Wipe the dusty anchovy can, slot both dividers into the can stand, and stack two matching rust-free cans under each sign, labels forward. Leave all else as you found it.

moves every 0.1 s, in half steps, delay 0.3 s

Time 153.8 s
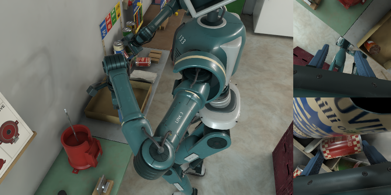C545 R461703547438572531445431548088e544642582 L474664395500600500484500599061e502628327

R512466494
R514470488
R518474483
R520476478
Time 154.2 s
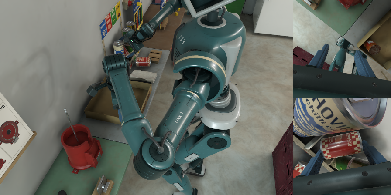C545 R463696546438572531445431548087e546639583 L474664395500600500484500599061e502628327

R524478478e499488502
R527480478
R534478479500502497500
R542478479496504489500
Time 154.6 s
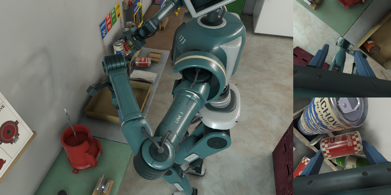C545 R467690542438572531445431548087e546637583 L474664395500600500484500599061e502628327

R554480473485512473500
R562480462476520459500
R558482449470528454500
R542488439468538457500
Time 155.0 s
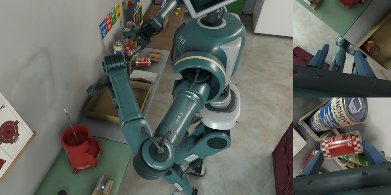C545 R475686537443576530442437551087e546635583 L474664395500600500484500599061e502629328

R521498418467550464500
R500506399468562470500
R485510389467570477500
R472512392471572485500e419514445
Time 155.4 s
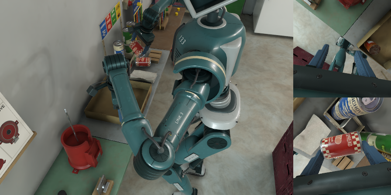C545 R486683526478595520443470577087e532632579 L474664395500600500484500599061e502629328

R456514397479576494500
R442518402486578499500
R431520406492580501500
R426520412497582500500
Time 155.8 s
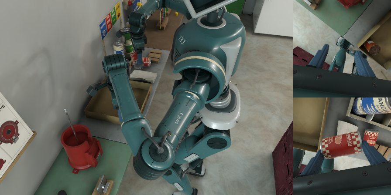C545 R482685502499600504489496599087e512636565 L474664395500600500484500599061e502628328

R423522413499582502500
R425522414499578502500
R435526424500568503500
R447532438500556503500
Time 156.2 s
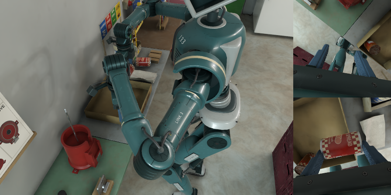C545 R467690482501600500549499587087e497640546 L474664395500600500484500599061e502628328

R463536459498538503500
R477542474499522502500
R487548485500510503500
R493552489
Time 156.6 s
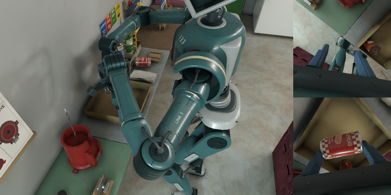C545 R454696466501600500583499555087e491643530 L474664395500600500484500599061e502628328

R495546494
R496538495500500500500
R498520496
R501504498
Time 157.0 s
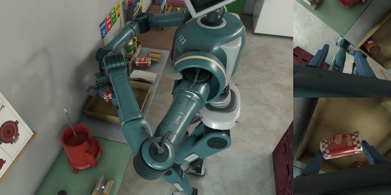C545 R452707463500600500587500549087e491648526 L474664395500600500484500599061e502628327

hold
hold
R500502500
R500506500500500500510
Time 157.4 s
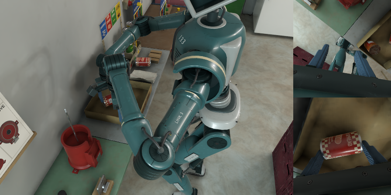C545 R451711462500600500587500549087e491650525 L474664395500600500484500599061e502628327

R500506500
hold
hold
R500498500
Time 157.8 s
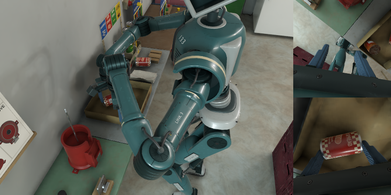C545 R451712462500600500587500549094e491650525 L474664395500600500484500599061e502628327

R500484500
R500466500
R502454501502496501500
R505452504504486505494
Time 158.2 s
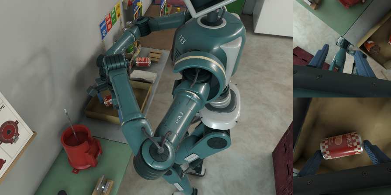C545 R451710462500600500587500549097e491649525 L474664395500600500484500599061e502628327

R507466511511464516500
R513484515515444527494
R516492515513432533500
R515494514511426534495
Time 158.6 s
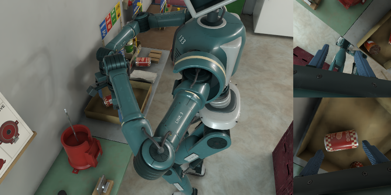C545 R452701464493600503579503561091e490644528 L474664395500600500484500599061e502628327

R516496512509424535500
R517500511507426533496
R518508509509430530500
R519514508512432530497
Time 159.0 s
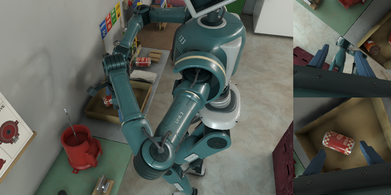C545 R456700467465594500533512594081e493639538 L474664395500600500484500599061e502628327

R518516506511434531500
R518518506507438531500
R515514504502452524500
R512510501499466517500
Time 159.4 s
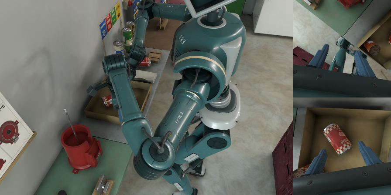C545 R460702468448584483478506597074e499638549 L474664395500600500484500599061e502628327

R504504501500482510500
R502502501500496503497
R500500500500500500497
hold
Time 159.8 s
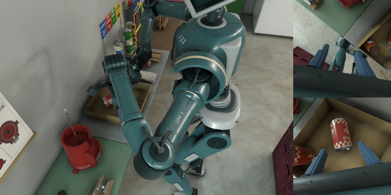C545 R462704469443576469452500588074e504639556 L474664395500600500484500599061e502628327

hold
hold
R491514495
R480526490
R473536486
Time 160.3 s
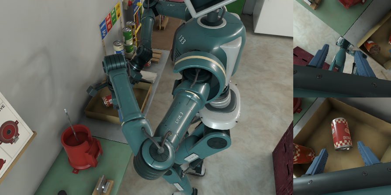C545 R462704469443576469451500587071e504639556 L474664395500600500484500599061e502628327

R469540484
R474538485
R480530487500500500471
R489518494
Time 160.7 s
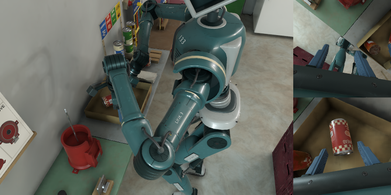C545 R457712466443576469452500588071e502644552 L474664395500600500484500599061e502628327

hold
R499500502
hold
hold
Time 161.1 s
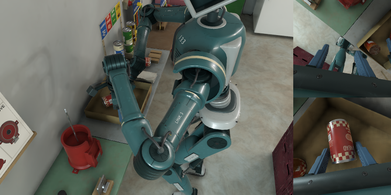C545 R454716464443576469452500587054e501647549 L474664395500600500484500599061e502628328

R500496500498502499500
R500482500491512495500
R498464499481524492500
R500448500471536488500
R500438500464544485500
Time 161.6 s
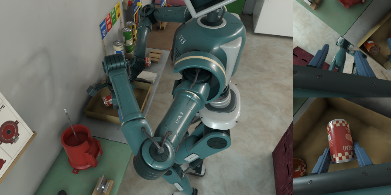C545 R454716464444576469453501588053e501647550 L474664395500600500484500599061e502628327

R503444500461548482500
R504456501458550482500
R506474505450560479500
R509488507440570473500
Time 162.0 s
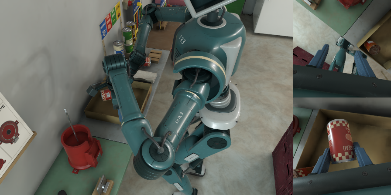C545 R454704464442575468482527595053e504648553 L474664395500600500484500599061e502628327

R511494509435572473500
R513496510434574471500
R513496510432574470500
R511496511432574470500
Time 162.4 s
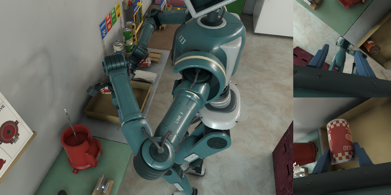C545 R456699466440573467533560573053e511660556 L474664395500600500484500599061e502628327

R513496510432572470500
R511498509431572469500
R511498509431570469500e551554486
R513496510429570468500e552552482
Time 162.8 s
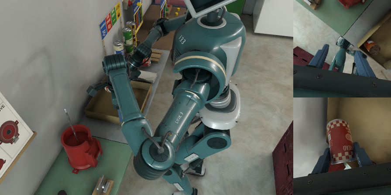C545 R459698468437570465573568505053e522674555 L474664395500600500484500599061e502628327

R511496509432566470500e553552478
R509500507438560472500e551548474
R509510505455544480500
R505522504471526488500
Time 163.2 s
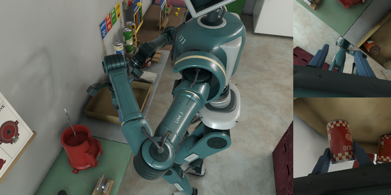C545 R461698470435566463570533436053e533686551 L474664395500600500484500599061e502628327

R502530501485514493500
R500530500494506498500
R501518498
R502506501500500500500
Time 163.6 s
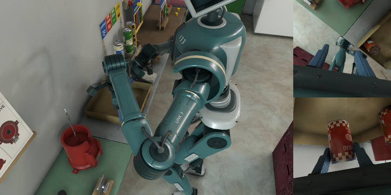C545 R463701471433564463550502413053e541692548 L474664395500600500484500599061e502628327

R500500500
hold
hold
hold
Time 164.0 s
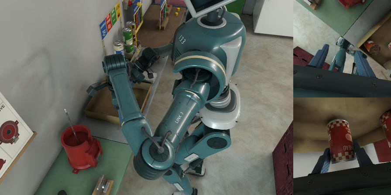C545 R463705471433564463548500412053e543693548 L474664395500600500484500599061e502628327

R500506500e495494509
R500512500498500499513e493488515
R500510500e496490512
Re499496504
hold
